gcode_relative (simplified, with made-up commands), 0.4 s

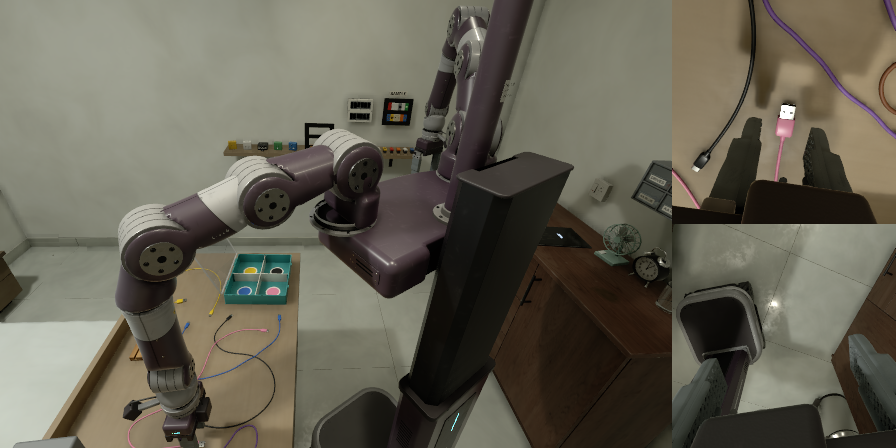R 343 -408 358, 0 0 -100, 0 -100 0, 94. L 90 539 44, 1 0 -100, -85 53 0, 34. Base. Camera -366 533 815, 67 -52 -53, -59 -81 4

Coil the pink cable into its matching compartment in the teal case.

T2 G91 G1 X1.4 Y3.8 Z-15.0 A0.7 B-0.3 C0.0 S34.1
